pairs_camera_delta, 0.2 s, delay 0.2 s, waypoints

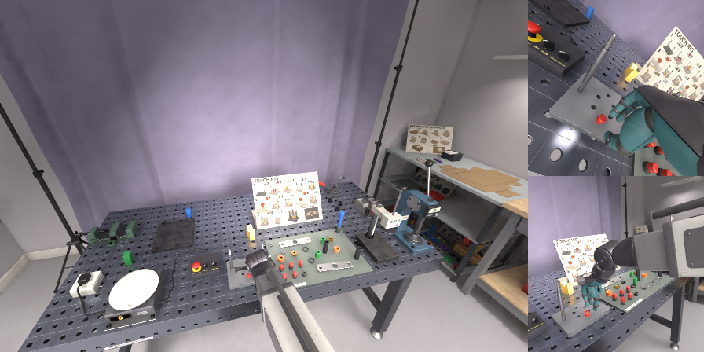R -49 420 925, 0 88 47, -11 -47 87, 27, tips 15 27 122, 23 69 123, 6 68 123, -8 30 73, -18 31 65. Base. Camera 1720, 0 -88 -47

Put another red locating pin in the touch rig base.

position x=+44 y=-11 z=-15 rotation rx=-0.6 ry=+0.5 rz=-0.1 grip=+1 thumb thumb_x=+0 thumb_y=+1 thumb_z=+0 index index_x=+0 index_y=+0 index_z=+0 middle middle_x=+0 middle_y=+0 middle_z=+0 ring ring_x=+0 ring_y=+1 ring_z=+3 little little_x=+0 little_y=+1 little_z=+5 | base forward=+0 left=+0 turn_left=+0.0
